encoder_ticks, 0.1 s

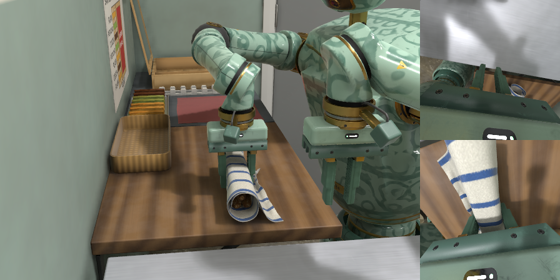R joints 121 -5 -95 80 -109 103 -21, 491 100 31, 0 1 -100, 96 -29 0, 43. L joints 128 74 -85 124 158 -135 -5, 428 336 110, 0 0 -100, 95 -30 0, 22. Torso joints 154. Base. Camera 810 809 448, -32 -86 -39, -93 36 -2
3424,1990,962,2961,813,3220,1807,43,3502,2895,1076,3454,3849,514,1989,22,154,0,0,2048

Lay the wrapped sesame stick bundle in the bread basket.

3426,1989,963,2960,815,3222,1806,39,3502,2895,1076,3454,3849,514,1989,22,154,0,0,2048
